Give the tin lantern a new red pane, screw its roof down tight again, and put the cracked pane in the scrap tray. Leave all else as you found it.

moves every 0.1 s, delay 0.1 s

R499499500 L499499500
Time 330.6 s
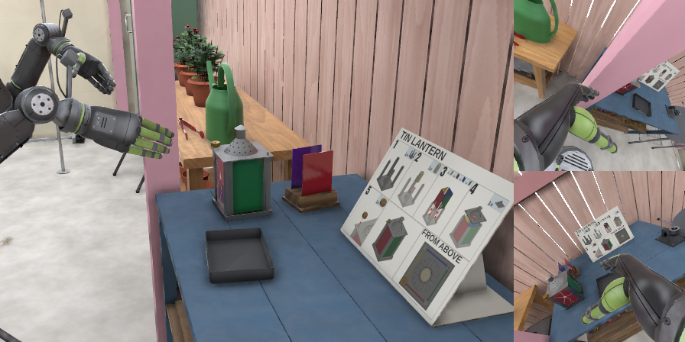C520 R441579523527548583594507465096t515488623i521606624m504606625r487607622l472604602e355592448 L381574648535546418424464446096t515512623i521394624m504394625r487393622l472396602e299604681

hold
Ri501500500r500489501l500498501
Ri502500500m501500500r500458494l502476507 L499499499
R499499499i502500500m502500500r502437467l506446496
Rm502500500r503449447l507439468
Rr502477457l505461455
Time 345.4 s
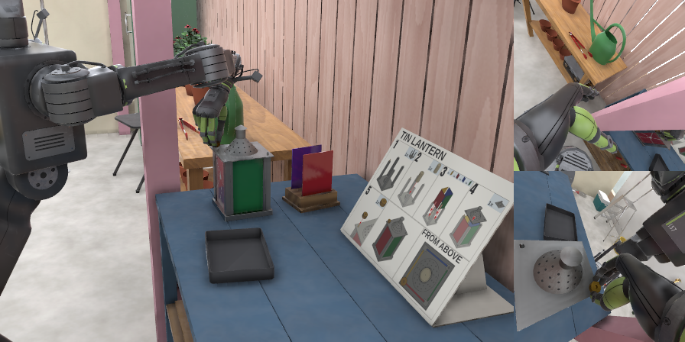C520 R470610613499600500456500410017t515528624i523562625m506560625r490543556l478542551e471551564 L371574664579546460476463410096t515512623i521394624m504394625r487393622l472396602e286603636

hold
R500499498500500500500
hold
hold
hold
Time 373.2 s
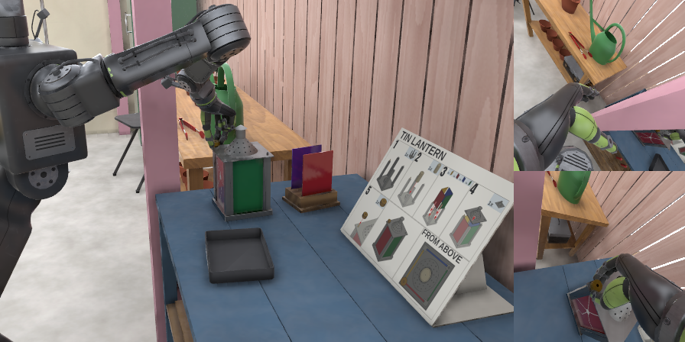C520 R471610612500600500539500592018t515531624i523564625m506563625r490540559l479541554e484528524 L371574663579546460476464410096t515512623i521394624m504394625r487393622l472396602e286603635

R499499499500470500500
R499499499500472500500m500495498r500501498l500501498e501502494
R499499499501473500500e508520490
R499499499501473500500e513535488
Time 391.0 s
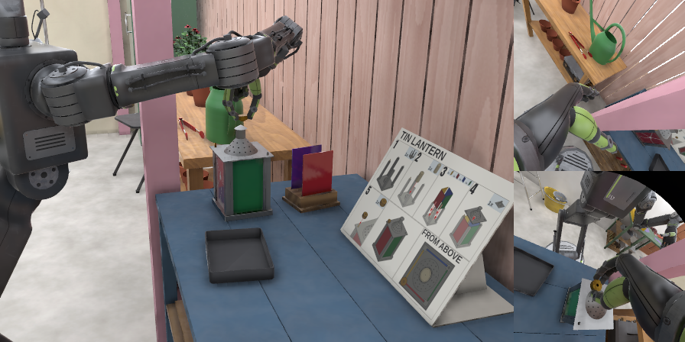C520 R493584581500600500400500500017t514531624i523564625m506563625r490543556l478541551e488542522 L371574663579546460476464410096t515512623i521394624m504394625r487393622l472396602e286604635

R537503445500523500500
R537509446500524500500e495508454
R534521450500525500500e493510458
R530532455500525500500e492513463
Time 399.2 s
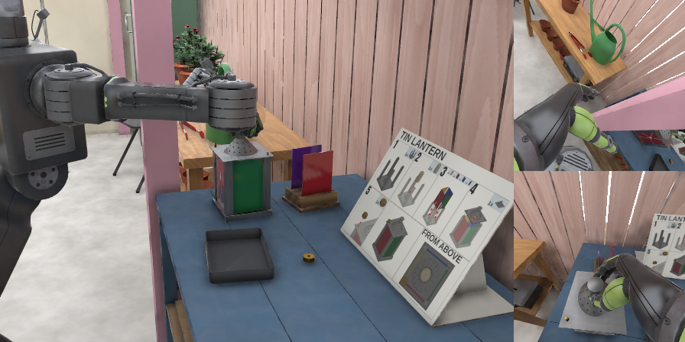C520 R489601603494583556599500512024t515526624i524565625m506567625r490540566l478539560e488558499 L371574663579546460476464410096t515512623i521394624m504394625r487393622l472396602e286604636

Rt500498500i500501500m500496500
Rt500500499i500499499m501500500
Rt501509497i499493498m500497498r500500499l501500499
Rt501518495i499489498m500494497r500500497l501500497
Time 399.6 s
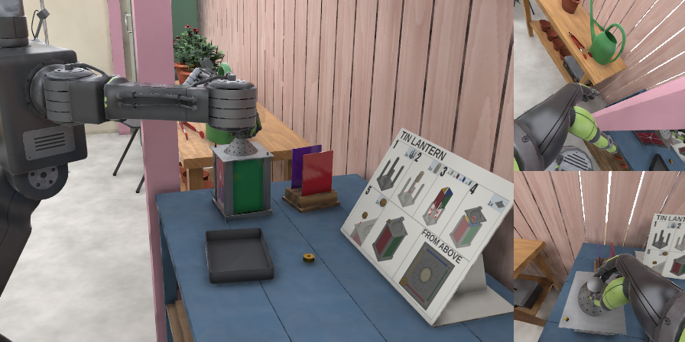C520 R489601603494583556599500512021t515527624i524564625m506563625r490540566l479539560e488558499 L371574663579546460476464410096t515512623i521394624m504394625r487393622l472396602e286604636

Rt502523493i498488497m499491496
Rr500500497l501500497
R499495499i498488496r500500497l501500497
R499488499
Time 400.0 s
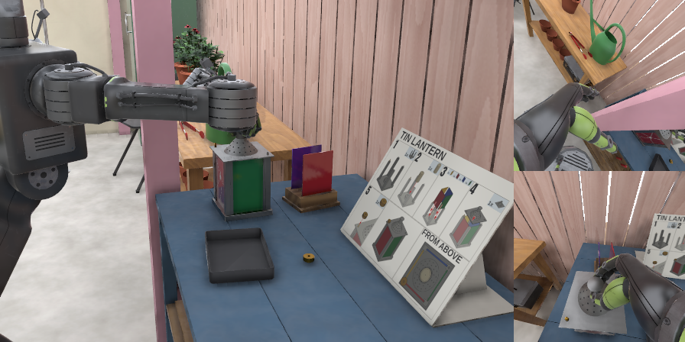C520 R489601603493583556599500512019t515529624i524563626m506562625r490540562l479539556e488558499 L371574663579546460476464410096t515512623i521394624m504394625r487393622l472396602e286604636

R501483498r500500497l500500498
R503482496r500500497l500500498e499490495
R508484490e497491488
R517489482r500501497l500501498e494495479
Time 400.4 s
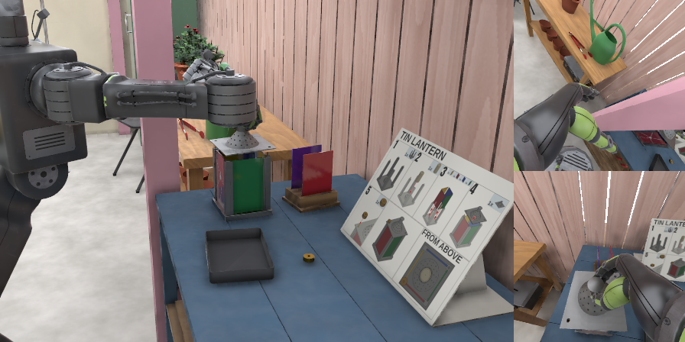C520 R490595602494582556599500512018t514529624i524563625m506562625r490540559l479539554e488556498 L371574664579546460476464410096t515512623i521394624m504394625r487393622l472396602e286603635

R527493473500501500500e491501467
R535492465e487501462
R540492459501501500500e483500458 Le500499498
R544492457501502500500t504521493r499501499l500501499
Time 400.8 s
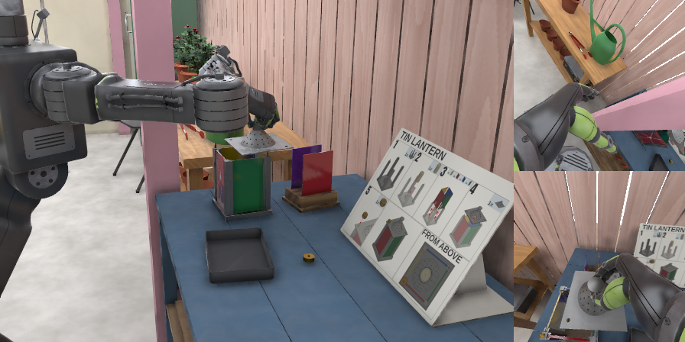C520 R503592591494583556599500511018t514529624i524563625m505562625r490541557l479540552e485555486 L371574663579546460476464410096t515512623i521394624m504394625r487393622l472396602e286603635

R544497456500502500500
R542506458500502500500
R537522463500502500500r500502499l500501500
R528538473500502500500
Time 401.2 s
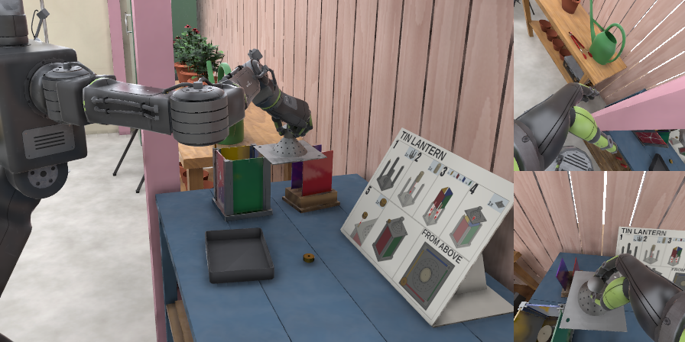C520 R522593573495582557600500508018t514529624i524563625m505562625r490542556l478541551e477556471 L371574663579546460476464410096t515512623i521394624m504394625r487393622l472396602e286603635

R517551484500502500500
R507559493
R501560499500502499500
R499558500
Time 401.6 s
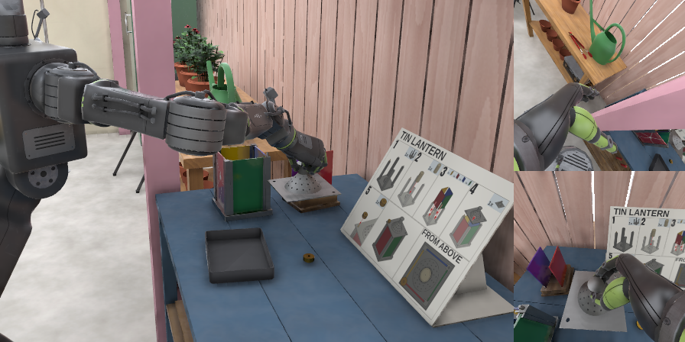C520 R528616566496582557600500506018t514529624i524563625m505562625r490543556l478542551e475559468 L371574663579546460476464410096t515512623i521394624m504394625r487393622l472396602e286603635

R498550500500501500500e508511513
R498540500500501500500
R499528500
R499519500
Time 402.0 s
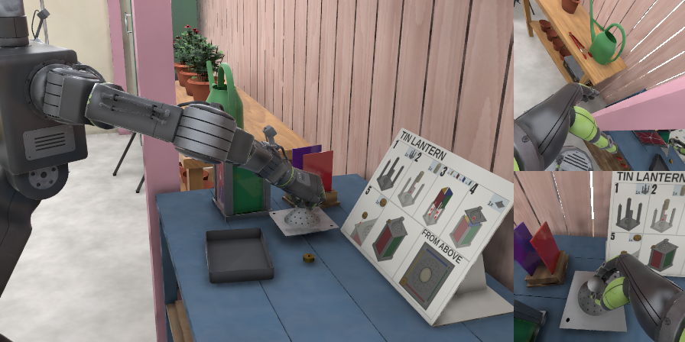C520 R528638567498582557600500504018t514529624i524563625m505562625r490543556l478542551e479566474 L371574663579546460476464410096t515512623i521394624m504394625r487393622l472396602e286603635

R499512500
R499510500
R500507499
hold
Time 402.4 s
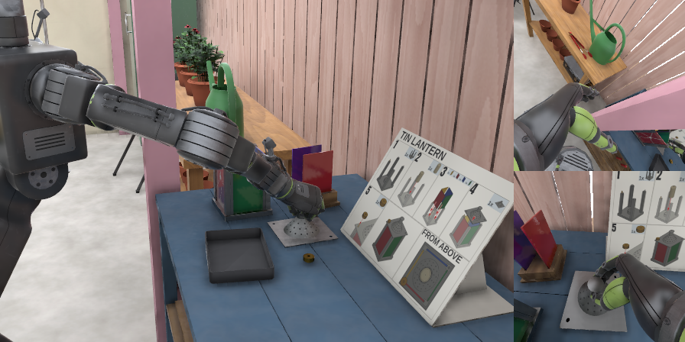C520 R528643567498582557600500504018t515529624i524563626m505562625r490543556l478542551e479568476 L371574663579546460476464410096t515512623i521394624m504394625r487393622l472396602e286603635

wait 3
R499499500
hold
R499498501
hold
hold
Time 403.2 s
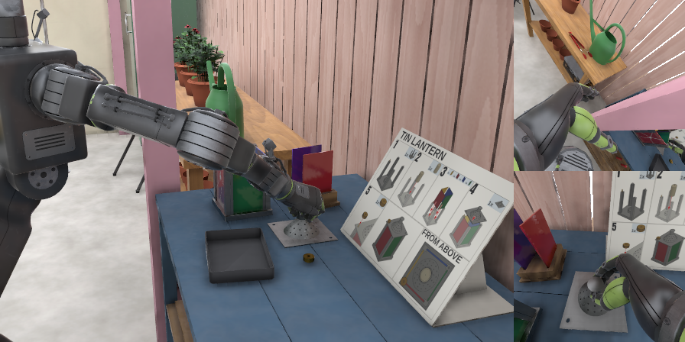C520 R528643567498582557600500504018t515529624i524563626m505562625r490543556l478542551e479568476 L371574663579546460476464410096t515512623i521394624m504394625r487393622l472396602e286604635

hold
R499499499t502511497i499494498m500496498
R499498499t499500500i500499500m500499500
Rt500498500i500502500m500502500
Rt500496500i500504500m500505500
Rt500491499i500511499m500512500r500499502l500499501
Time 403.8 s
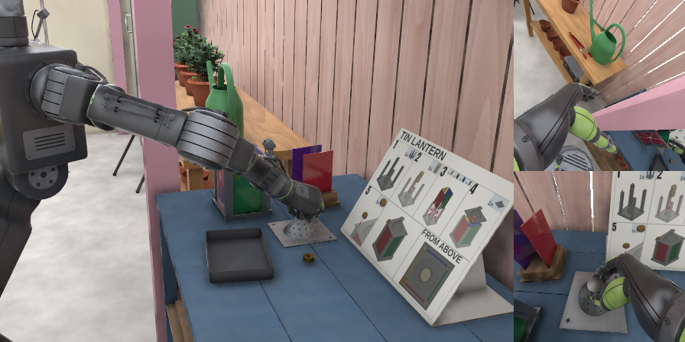C520 R528643567498582557600500504024t514526624i524566626m505564625r490543556l478542551e479568476 L371574663579546460476464410096t515512623i521394624m504394625r487393622l472396602e286603635

R500497498t501491500i499511500r500496503l501498505
R500490493t500495500i499507500r500499505l500499503
R499482488i500501500m501502500r500499503l501499505
R498476486i500499500r500501505l501499504
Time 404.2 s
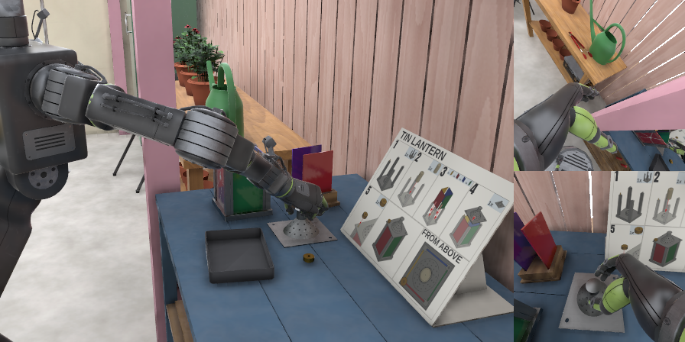C520 R528639564498582557600500504041t515518624i524575625m506574625r490541560l478540555e478566473 L371574663579546460476464410096t515512623i521394624m504394625r487393622l472396602e286603635

R494472491498499500500
R486466503494497500500t500501500r500501503l500499502
R476462516491495499500r500500502l500500501
R470459524489494498500l500500501
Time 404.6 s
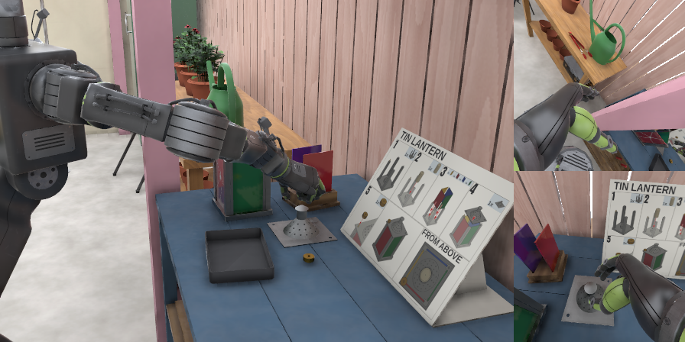C520 R524627563497585552600500507040t515519624i524574626m506574625r490541564l479539559e475562469 L371574663579546460476464410096t515512623i521394624m504394625r487393622l472396602e286604635

R467457527487494498500m500500501
R465457528486493499500r500499501e516488524
R463460530486493499500e519484534 Le500500500
R460467533486493498500e521485545
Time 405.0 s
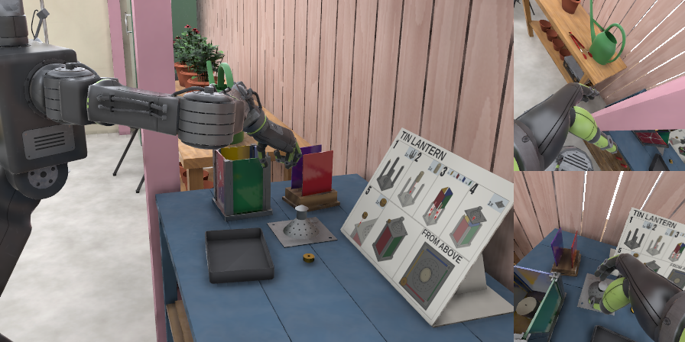C520 R510610574495594535599499517040t515519624i524574626m507574626r490540566l478539559e479559475 L371574663579546460476464410096t515512623i521394624m504394625r487393622l472396602e286603635

R456476535485493498500e521485553
R453486538486493497500e519484561
R453497538487493497500e514488567
R455504536488494497500e508491568
